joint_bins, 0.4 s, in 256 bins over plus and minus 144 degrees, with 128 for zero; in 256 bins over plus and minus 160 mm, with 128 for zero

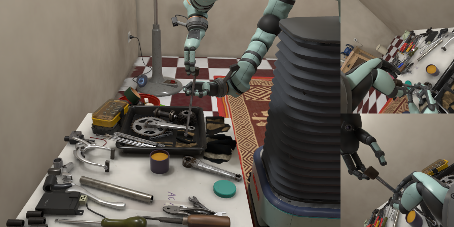R joints 33 11 -60 64 57 45 36, 488 75 583, 37 93 0, 93 -37 0, 0, tips 14 30 90, 16 44 91, 6 38 53. L joints 90 21 -89 82 124 -142 -140, 488 65 662, -6 4 -100, -12 -99 -4, 36, tips 13 -15 104, 18 -64 105, 4 -63 105. Torso joints 117. Camera 483 937 969, 7 -88 -46, -100 -8 0

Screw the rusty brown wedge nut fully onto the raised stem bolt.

128 128 128 128 128 128 128 0 128 128 128 128 128 128 128 128 128 132 125 123 114 145 135 144 113 128 128 128 128 128 128 128 128 128 128
